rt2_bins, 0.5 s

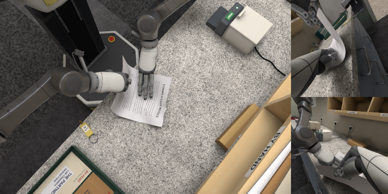R 378 -83 117, -12 40 -91, 86 50 10, 0, tips 17 41 136, 18 55 135, 7 47 74, -11 45 66. L 414 20 -22, 23 2 -97, -49 86 -10, 37, tips 31 -107 98, 29 -155 104, 5 -166 110, -19 -156 106. Camera 623 -233 953, -15 17 -97, 75 66 -1

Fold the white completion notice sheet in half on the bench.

0 128 128 128 128 128 128 254 128 128 128 128 128 128 128 128 128 128 128 128 128 128 135 128 128 128 145 128 130 130 128 128 128 128 128 128 128 128 128
